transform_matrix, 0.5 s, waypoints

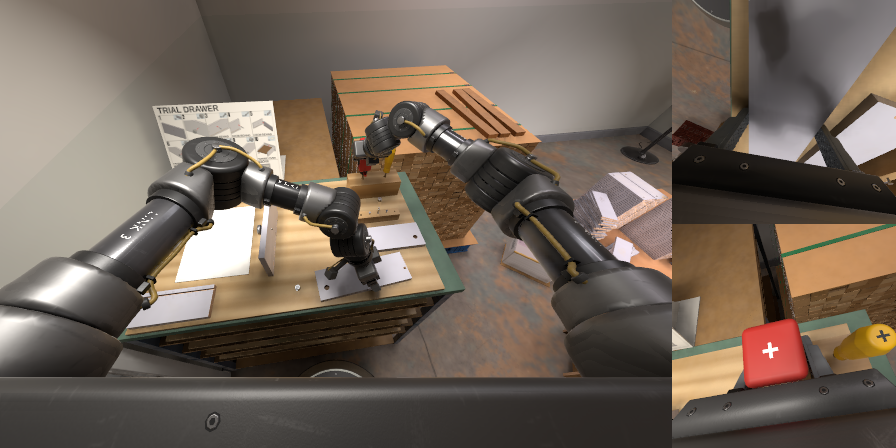R 779 -97 1048, 65 10 -75, 14 -99 0, 47. L 417 -102 910, 9 -34 -94, 97 25 0, 90. Base. Head 0 52. Camera 126 0 1514, 61 0 -79, 0 -100 0
right matrix: 0.743 0.144 0.653 0.779 0.107 -0.990 0.097 -0.097 0.660 -0.002 -0.751 1.048; gripper: 0.047
left matrix: -0.231 0.969 0.088 0.417 0.908 0.247 -0.340 -0.102 -0.351 0.002 -0.936 0.910; gripper: 0.090
base: 0.000 0.000 0.000
head: 0.000 0.909

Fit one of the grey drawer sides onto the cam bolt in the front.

right matrix: 0.744 0.144 0.652 0.776 0.107 -0.990 0.097 -0.097 0.660 -0.002 -0.752 1.050; gripper: 0.072
left matrix: -0.231 0.969 0.089 0.417 0.908 0.247 -0.339 -0.101 -0.350 0.002 -0.937 0.910; gripper: 0.080
base: 0.000 0.000 -0.001
